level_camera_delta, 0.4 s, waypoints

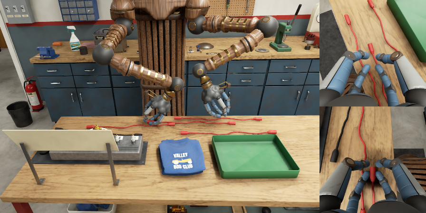R -92 760 1142, -59 81 2, 60 42 68, 32, tips 0 -26 179, 25 0 179, 0 26 179, -26 0 179. L 340 716 1124, 48 85 -23, 22 -37 -90, 31, tips 0 26 179, 29 2 181, 0 -25 179, -24 0 179. Base. Camera 787, -2 51 86, 100 3 0

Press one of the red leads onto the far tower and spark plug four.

R500501500500500500500t500500500i500500500m499500500r497503501 L534521487498474494501t500500499i500500500m500500500r500500500 B500500500
